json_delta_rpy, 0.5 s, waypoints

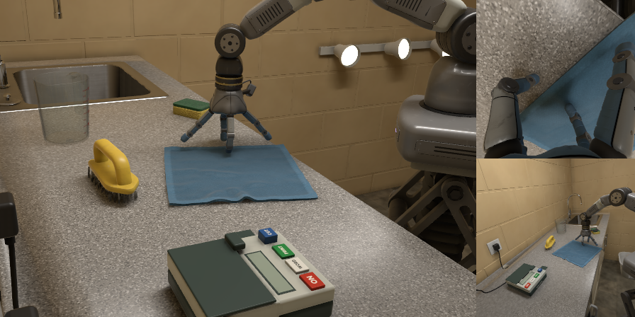R 501 139 20, 1 0 -100, -47 88 0, 58, tips 0 -41 124, 96 0 108, 0 30 124, -96 0 109. Camera 145 1172 428, 28 -88 -38, -95 -32 4

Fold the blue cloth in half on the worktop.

{"arm": {"position": {"x": 0.1, "y": 0.2, "z": 0.1}, "rotation": {"roll": 0.0, "pitch": 0.0, "yaw": -0.1}, "grip": 0.20, "thumb": {"thumb_x": 0.0, "thumb_y": 18.5, "thumb_z": -2.9}, "index": {"index_x": -2.0, "index_y": 0.0, "index_z": 2.0}, "middle": {"middle_x": 0.0, "middle_y": -19.5, "middle_z": -5.0}, "ring": {"ring_x": 1.0, "ring_y": 0.0, "ring_z": 0.0}}}
